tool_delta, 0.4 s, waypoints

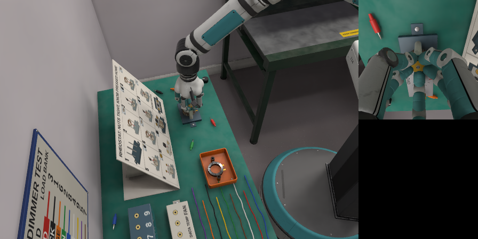R -16 793 695, 0 100 1, -70 0 71, 14, tips 0 -16 147, 14 -5 146, 9 12 146, -7 13 146, -15 -5 147. Camera 884, -6 78 62, 100 7 0

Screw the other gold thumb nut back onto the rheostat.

R500500500500500598486t500513493i486508490m490486490r506483490l519503488
